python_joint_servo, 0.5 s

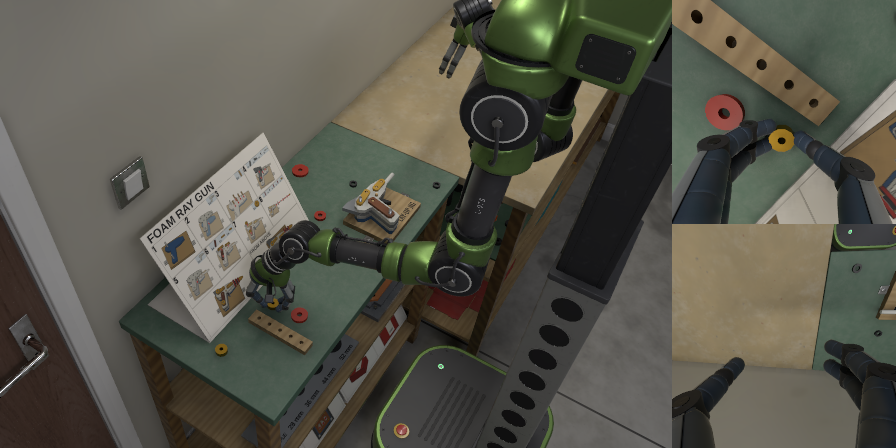R joints 27 -4 128 -32 -86 -127, 421 -459 298, 23 -11 -97, -7 99 -13, 86, tips 0 -52 145, 12 52 147, -12 51 146. L joints 10 -5 85 -19 -43 -150, 474 316 22, 0 0 -100, 86 50 0, 19, tips 0 18 145, 12 -17 146, -12 -18 147. Torso joints 828. Base. Camera -116 1025 1281, 35 -59 -73, -84 -54 3
right.servo_j([0.473, -0.067, 2.237, -0.567, -1.506, -2.209])
right.gripper.move(0.086)
right.move_thumb(0.000, -0.052, 0.145)
right.move_index(0.012, 0.052, 0.147)
right.move_middle(-0.012, 0.051, 0.146)
left.servo_j([0.177, -0.083, 1.478, -0.332, -0.755, -2.623])
left.gripper.move(0.019)
left.move_thumb(0.000, 0.018, 0.145)
left.move_index(0.012, -0.017, 0.146)
left.move_middle(-0.012, -0.018, 0.147)
torso.move(0.828)
base.move(0.000, 0.000, 0.000)

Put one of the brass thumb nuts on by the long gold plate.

right.gripper.move(0.087)
right.move_index(0.012, 0.051, 0.147)
left.servo_j([0.176, -0.096, 1.543, -0.316, -0.804, -2.647])
left.gripper.move(0.005)
left.move_thumb(0.000, 0.010, 0.142)
left.move_index(0.012, -0.012, 0.144)
left.move_middle(-0.012, -0.011, 0.144)
